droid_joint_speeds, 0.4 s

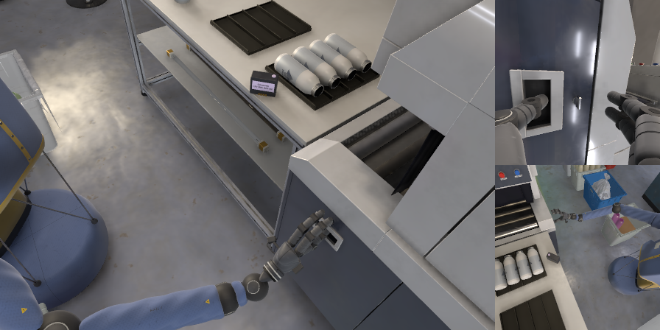R joints 66 28 -87 60 37 20 82, 1152 -60 733, 65 66 38, -27 -27 93, 104, tips 0 -64 177, 15 62 178, -15 62 178. Torso joints 351. Camera 964 -605 1643, -5 62 -78, 99 14 5

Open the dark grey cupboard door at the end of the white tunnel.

[0.07, 0.03, -0.05, 0.06, -0.01, -0.06, 0.03, 0.32, 0.000, 0.000, 0.000, 0.000, 0.000, 0.000, 0.000, 0.000, 0.000, 0.000]
